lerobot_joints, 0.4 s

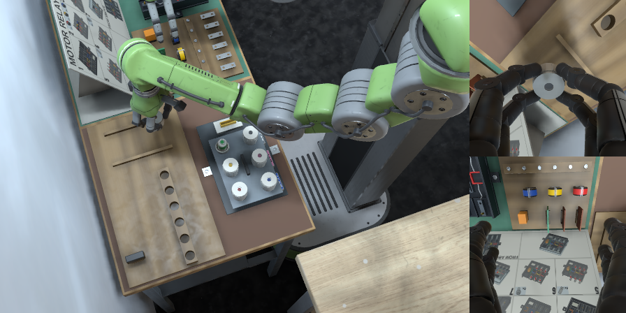R joints 22 -32 86 63 113 156 1, 415 -331 208, 0 0 -100, 0 100 0, 126, tips 18 -74 147, 18 74 147, -18 74 147, -18 -74 147. L joints -36 25 16 65 131 133 32, 502 -106 114, 1 0 -100, 71 71 0, 15, tips 19 16 145, 18 -15 145, -18 -16 145, -18 18 146. Torso joints 786. Base. Camera 513 488 1261, -13 -35 -93, -94 33 1
{"right_j1.pos": 21.6, "right_j2.pos": -32.2, "right_j3.pos": 85.6, "right_j4.pos": 62.7, "right_j5.pos": 113.0, "right_j6.pos": 155.9, "right_j7.pos": 1.5, "right_grip.pos": 100, "right_thumb_x.pos": 18.4, "right_thumb_y.pos": -73.8, "right_thumb_z.pos": 146.7, "right_index_x.pos": 18.4, "right_index_y.pos": 73.7, "right_index_z.pos": 146.7, "right_middle_x.pos": -18.4, "right_middle_y.pos": 73.7, "right_middle_z.pos": 146.7, "right_ring_x.pos": -18.4, "right_ring_y.pos": -73.7, "right_ring_z.pos": 146.7, "left_j1.pos": -35.8, "left_j2.pos": 25.5, "left_j3.pos": 15.7, "left_j4.pos": 64.7, "left_j5.pos": 131.0, "left_j6.pos": 132.8, "left_j7.pos": 31.8, "left_grip.pos": 12, "left_thumb_x.pos": 19.2, "left_thumb_y.pos": 16.4, "left_thumb_z.pos": 145.3, "left_index_x.pos": 18.4, "left_index_y.pos": -14.8, "left_index_z.pos": 145.2, "left_middle_x.pos": -18.4, "left_middle_y.pos": -15.6, "left_middle_z.pos": 145.1, "left_ring_x.pos": -18.4, "left_ring_y.pos": 17.6, "left_ring_z.pos": 145.7, "t1.pos": 786.5, "forward.pos": 0.0, "left.pos": 0.0, "turn_left.pos": 0.0}

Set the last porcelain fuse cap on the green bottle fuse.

{"right_j1.pos": 21.6, "right_j2.pos": -32.1, "right_j3.pos": 85.5, "right_j4.pos": 62.7, "right_j5.pos": 113.0, "right_j6.pos": 155.9, "right_j7.pos": 1.5, "right_grip.pos": 100, "right_thumb_x.pos": 18.4, "right_thumb_y.pos": -73.8, "right_thumb_z.pos": 146.7, "right_index_x.pos": 18.4, "right_index_y.pos": 73.6, "right_index_z.pos": 146.7, "right_middle_x.pos": -18.4, "right_middle_y.pos": 73.6, "right_middle_z.pos": 146.7, "right_ring_x.pos": -18.4, "right_ring_y.pos": -73.6, "right_ring_z.pos": 146.7, "left_j1.pos": -36.1, "left_j2.pos": 14.6, "left_j3.pos": 20.3, "left_j4.pos": 78.0, "left_j5.pos": 119.5, "left_j6.pos": 148.1, "left_j7.pos": 65.0, "left_grip.pos": 0, "left_thumb_x.pos": 18.7, "left_thumb_y.pos": 6.1, "left_thumb_z.pos": 141.3, "left_index_x.pos": 18.4, "left_index_y.pos": 1.5, "left_index_z.pos": 138.4, "left_middle_x.pos": -18.4, "left_middle_y.pos": 0.1, "left_middle_z.pos": 138.9, "left_ring_x.pos": -18.4, "left_ring_y.pos": -0.4, "left_ring_z.pos": 138.6, "t1.pos": 786.5, "forward.pos": 0.0, "left.pos": 0.0, "turn_left.pos": 0.0}
